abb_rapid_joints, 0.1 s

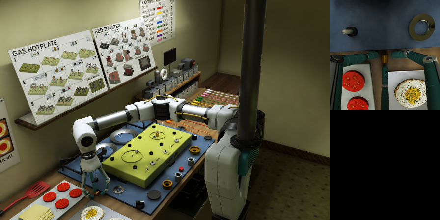R joints 88 9 -93 66 -94 88 90, 579 71 15, -1 -5 -100, -84 54 -2, 32, tips 0 -23 199, 19 11 200, -19 11 199. Torso joints 347. Base. Camera -216 776 914, 48 -76 -44, -85 -53 -1
MoveAbsJ [87.6,8.8,-92.6,66.1,-94.4,87.8,90.3], vmax, fine, tool0;
g_MoveTo 32.1;
Set_thumb [0.0,-22.5,199.3];
Set_index [19.3,11.1,199.6];
Set_middle [-19.5,11.3,199.5];
Set_torso [346.6];
Set_base [0.0,0.0,0.0];

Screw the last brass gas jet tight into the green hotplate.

MoveAbsJ [87.5,8.1,-92.7,65.4,-94.5,87.7,90.3], vmax, fine, tool0;
g_MoveTo 32.3;
Set_thumb [0.0,-22.6,199.3];
Set_index [19.2,11.1,199.5];
Set_middle [-19.3,11.6,199.4];
